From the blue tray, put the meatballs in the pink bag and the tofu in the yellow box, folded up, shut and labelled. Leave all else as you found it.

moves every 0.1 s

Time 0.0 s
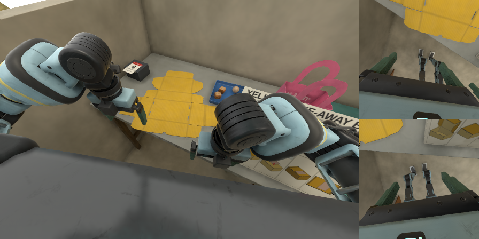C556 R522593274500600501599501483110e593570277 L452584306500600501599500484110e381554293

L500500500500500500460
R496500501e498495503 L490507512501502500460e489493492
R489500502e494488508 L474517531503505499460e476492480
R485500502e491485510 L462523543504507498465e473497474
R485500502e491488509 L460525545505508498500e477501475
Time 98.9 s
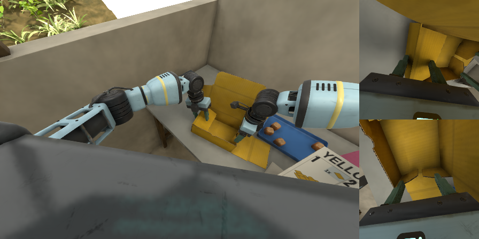C556 R568625314500600501553499585077e619534269 L527630340527595484581469450053e445572310

L503515499509500515500
L502517499508500515500
L502516499507500513500
L502511499505500508497
L502506499501500502509
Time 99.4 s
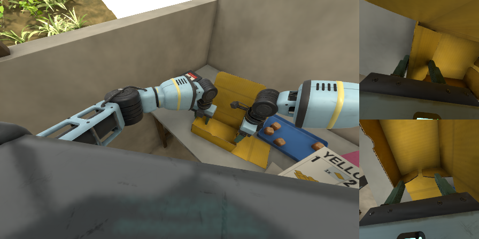C556 R568625314500600501553499585077e619534269 L527636340505600497585494448050e456569309

L503503499499501499500
L502503499
hold
hold
L500506504507500499490
L498510507514499498490
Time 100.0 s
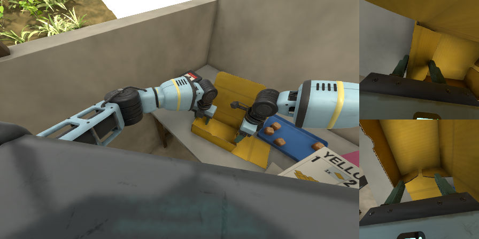C556 R568625314500600501553499585077e619534269 L527637340506600502585496447052e455570309

L497510509516499495480
L498507509516500492500e476504504
L501505507516500491500e478503503
L503503506514500491500
L503502504508500494500
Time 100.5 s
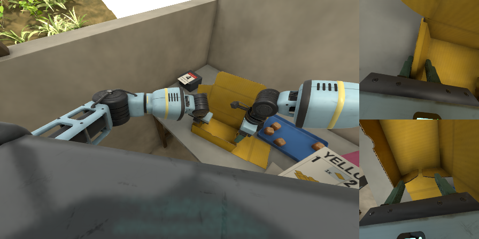C556 R568625314500600501553499585077e619534269 L527640344519593531585500448032e443572310

L502501501
hold
hold
hold
hold
L498501503500500500490
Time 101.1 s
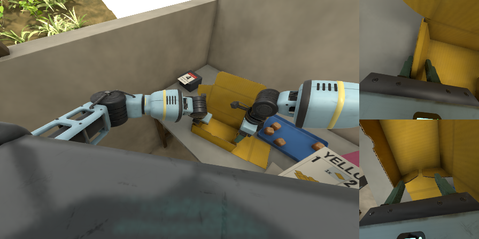C556 R568625314500600501553499585077e619534269 L527640344521592533585500448031e442573310

L495501505500500500490
L494502505500500500490
L493503505501500502490
L494503505501500502490
L495503504501500502490
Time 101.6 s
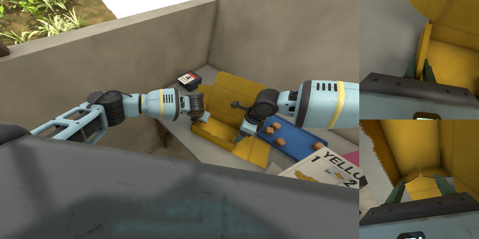C555 R568625314500600501553499585077e619534269 L525639345523592532585497447016e440573310

L497503504501500503491
hold
L499504502
hold
L499504502500500501497
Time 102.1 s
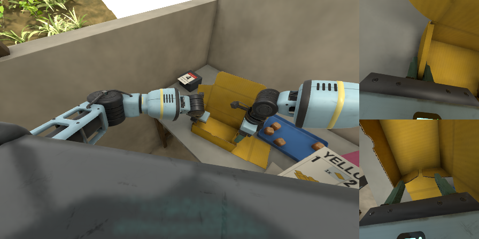C555 R568625314500600501553499585077e619534269 L525639345521592533585499447010e440573310

L499509501
L500515501
L500520501
L500525501
L500526500499500501500
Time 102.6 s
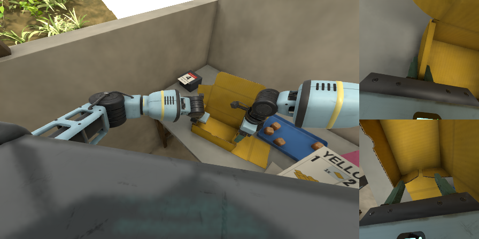C555 R568625314500600501553499585077e619534270 L525641346521592534585500448010e441574310

L500523500
hold
hold
hold
R502506500 L501511501
R501503500 L501504502
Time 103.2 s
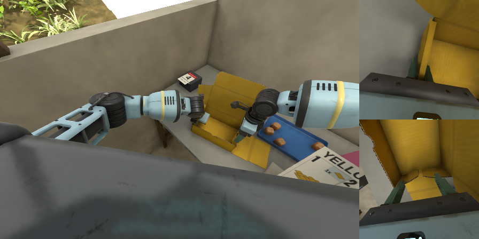C555 R568625314500600500553500585078e619534269 L524641345520592533585500448009e441574310

R497499500499501500500 L496502503
R491495501500503500500 L489502504e489496501
R482492503500503500500e487492511 L478502506
R474490507500503500500 L471502508
R473491513500501500500 L468502510500498500500
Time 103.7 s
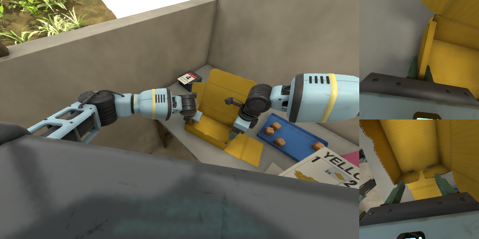C556 R559621316500600501556499583078e615531273 L514642348520592533585500448009e433573310

R475493518499498500500 L467502512500495500500
R479497526499493500500 L469502512500491500500
R484500532500488500500 L470502511500488500500
R488502533500485500500 L474502507500485500500e485500499
R492502531500483500500e479506514 L478502502500483500500e489500499
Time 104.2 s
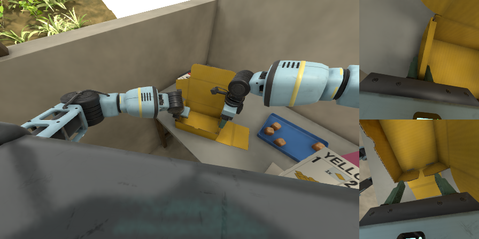C556 R550619331500600500539500592078e603533282 L498641353513592537595500468009e421572309

R496501525500483501500e484504510 L484502496500484500500
R500500519500485501500 L490502492500485500500
R501502512500489500500 L495502491500489500500
R501502507501493500500 L498502493500493500500
R500501504 L500505496500496500500
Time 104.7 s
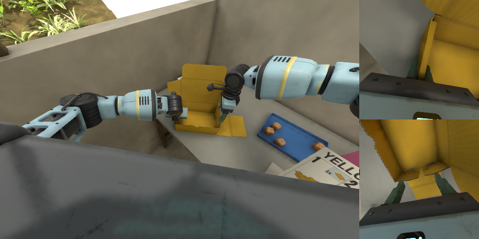C556 R550619339500600500518500598078e597535286 L494641350504592539599500489009e419574308

R500501501500499500500 L501508498
L501509498
hold
hold
R501501501
hold
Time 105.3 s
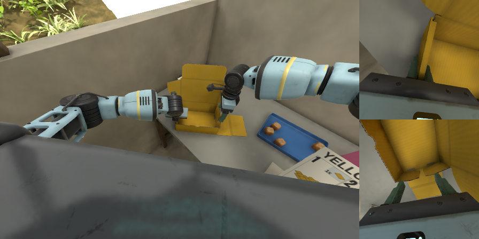C556 R550619339500600500518500598078e597536286 L494641350504592539599500489009e420574308

Re496491501
Re491482503
Re489479503
Re488480503
Re487480503
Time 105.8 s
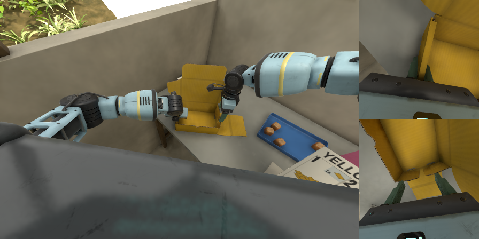C556 R550620339500600500518500598078e593528288 L494642350504592539599500489009e420574308

Re486482503
hold
hold
hold
R514500497500512500460e514504495
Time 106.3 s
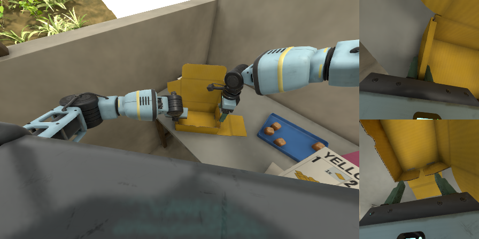C556 R550619339500600500518500598078e589523288 L494641350504592539599500489009e420574308

R527500494500524500460e529508488
R532500492500528500460e536514484
R531500492500528500460e535517483
R531501493500528500460e532517482
R531502494500528500500e525510484
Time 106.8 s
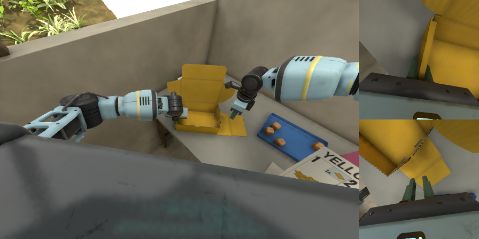C556 R566619335500600500563500578012e607530280 L494642350504592539599500489009e420574308

R531505495500528499500
R529509497500528499500
R528515501500528500500e513515490
R528520503500528500500e511520492
R528522504500528500500e507517495
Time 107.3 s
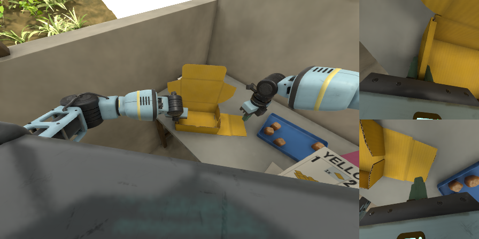C556 R580624334500600500592500539000e615536274 L494642351504592539599500489009e420574308

R527523505500528500500e503514498
R525525505500526500500e500514500
R521527504500523500500
R513526503500515500500
R505522502500506499500
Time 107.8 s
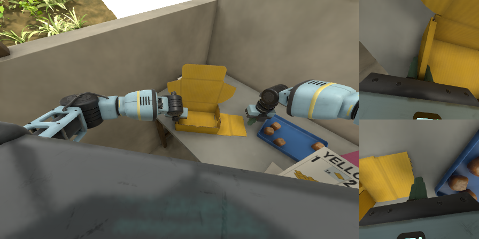C556 R594639336500600500599500490000e615545274 L494642350504592539599500489009e420574308

R500517501500502499500
R499512501
R500506501
hold
hold
R497501501
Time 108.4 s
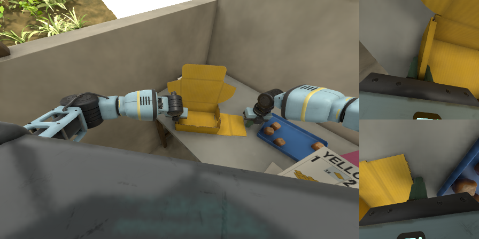C556 R594644336500600500599500488000e613548275 L494642351504592539599500489009e420574309

R494501502
R492500503
R492500502
R495496501
R494491501
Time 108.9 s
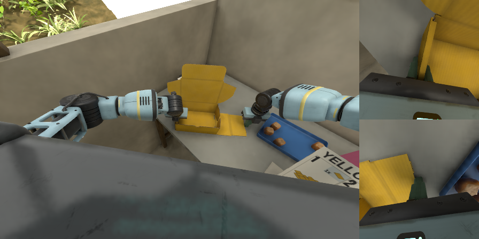C556 R592643337501600500599499488000e612548276 L494642350504592539599500489009e419574308

R493487502
R493486502
R493491501
Re500495501
hold
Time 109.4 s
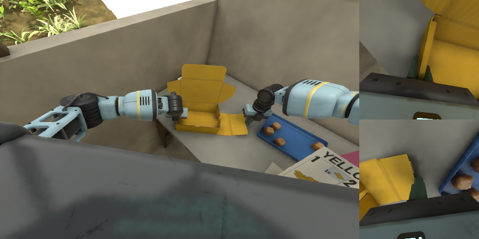C556 R591638337502600500599498488000e613544275 L494642351504592539599500489009e419574308

R495500501
hold
hold
R492495501501499509500
R489490502502499517500
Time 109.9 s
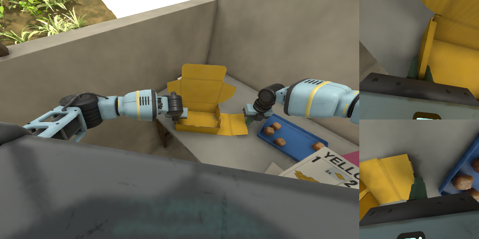C556 R591637337497600500599503488000e614544274 L494641350504592539599500489009e419574308

R487489502502500520500
R485490502502500520500
R481494502502500520500
R478500503502500520500
R477508503502500518500
